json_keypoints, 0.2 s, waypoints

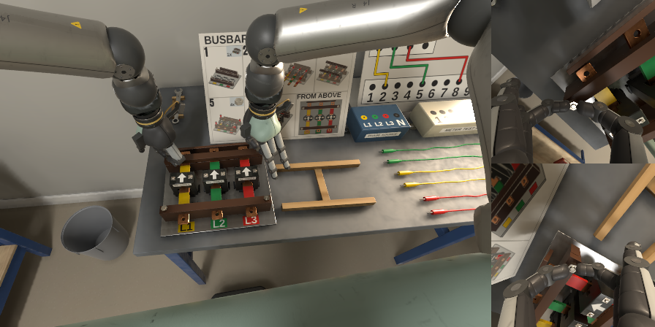R 511 -107 66, 0 1 -100, -84 -54 0, 8, tips 0 -14 129, 23 85 143, 0 11 131, -23 85 142. L 523 134 64, -1 0 -100, -72 -70 0, 8, tips 0 14 128, 23 -84 143, 0 -12 130, -23 -84 143. Base. Head -9 56. Camera 126 -11 591, 55 -9 -83, -16 -99 0
{"right": {"points": [510.8, -108.1, 185.9, 522.5, -99.5, 66.0, 499.0, -114.4, 65.9], "thumb": [0.0, -14.3, 128.6], "index": [23.0, 85.0, 142.5], "middle": [0.0, 11.3, 130.6], "ring": [-23.0, 84.8, 142.3]}, "left": {"points": [523.7, 133.6, 184.1, 513.0, 124.0, 64.1, 532.9, 143.3, 64.0], "thumb": [0.0, 13.8, 128.2], "index": [23.0, -84.0, 142.7], "middle": [0.0, -11.6, 129.9], "ring": [-23.0, -83.7, 142.8]}, "base": [0.0, 0.0, 0.000], "head": [-0.156, 0.976]}

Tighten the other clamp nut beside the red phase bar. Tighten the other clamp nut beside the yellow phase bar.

{"right": {"points": [511.4, -107.4, 185.8, 520.4, -103.6, 65.8, 501.8, -110.9, 65.9], "thumb": [0.0, -6.9, 124.2], "index": [23.0, 89.1, 139.6], "middle": [0.0, -0.8, 122.9], "ring": [-23.0, 83.5, 143.0]}, "left": {"points": [523.6, 133.5, 184.2, 514.4, 128.4, 64.2, 531.2, 139.2, 64.2], "thumb": [0.0, 6.2, 123.9], "index": [23.0, -83.0, 143.7], "middle": [0.0, 0.3, 123.5], "ring": [-23.0, -81.7, 143.8]}, "base": [0.3, -0.2, 0.000], "head": [-0.138, 0.975]}
